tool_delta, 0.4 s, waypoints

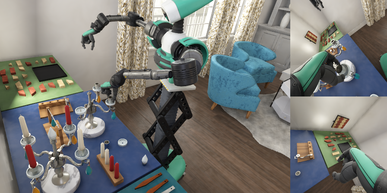R -347 476 1349, -1 100 -5, -96 1 29, 24, tips 15 20 124, 15 74 125, 6 44 74, -10 41 66, -22 40 59. L -140 629 973, -4 100 0, 65 3 -76, 20, tips 16 -23 124, 16 -71 125, 6 -44 68, -10 -41 60, -22 -40 55. Base. Camera 891, 5 52 85, 100 -9 0

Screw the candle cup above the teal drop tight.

R500500500500500500499t500500500i500500500m500500499l501500499 L502500500499501437501t500500500i500501500m500500501r500500501l501500501 B500500500
